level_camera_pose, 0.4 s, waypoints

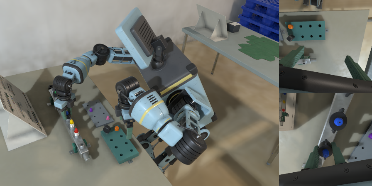R -322 899 950, 0 100 0, 43 0 90, 32. L -3 737 729, 0 100 0, 29 -1 -96, 110. Base. Camera 994, 5 60 80, 100 -8 0
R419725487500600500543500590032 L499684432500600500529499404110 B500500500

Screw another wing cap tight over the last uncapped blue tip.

R420725487501600500589499546027
